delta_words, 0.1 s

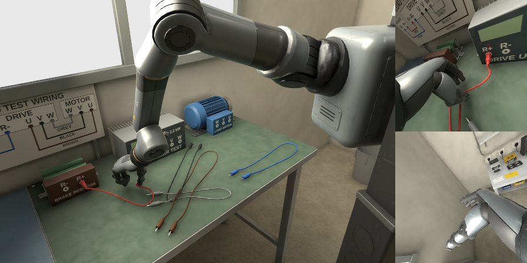R 687 1 1030, -62 39 68, 78 32 54, 96, tips 17 -13 122, 29 106 123, 6 107 125, -18 107 121. L -233 531 687, -2 99 15, 96 5 -26, 31, tips 17 -22 123, 26 -70 124, 6 -70 125, -13 -40 66. Base. Camera 566, -2 46 89, 100 3 0

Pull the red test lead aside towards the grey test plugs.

R right 0 L up 3 open 1t500502500i499501500m500501500r500500500
